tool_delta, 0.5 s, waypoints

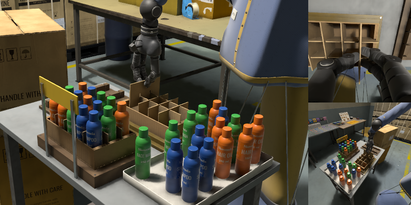R -14 546 1425, -5 100 3, -66 -5 75, 0, tips 0 -10 176, 15 10 178, -15 11 178. Base. Camera 706, 1 40 91, 100 -3 0

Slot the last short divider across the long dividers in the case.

R501499509501499500500t500512494i500489494m500489495 B500500500
